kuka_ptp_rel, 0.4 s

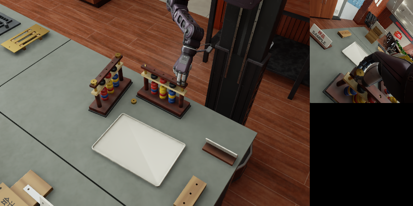R joints -8 32 -43 127 -10 -69 47, 324 -83 194, 5 1 -100, 99 14 5, 19, tips 13 25 104, 20 54 105, 5 57 105, -9 36 47, -18 35 43. Torso joints 921. Base. Camera 1102 362 1061, -52 -41 -75, -60 80 -1

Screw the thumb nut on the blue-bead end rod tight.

PTP_REL {A1 0.01, A2 -0.10, A3 -0.03, A4 0.00, A5 -0.07, A6 -0.08, A7 -0.05}
GRIP(27.1)
SET_thumb({thumb_x -7.5, thumb_y -24.6, thumb_z 7.3})
SET_index({index_x 2.4, index_y 13.0, index_z 2.5})
SET_middle({middle_x -0.3, middle_y 16.8, middle_z 4.6})
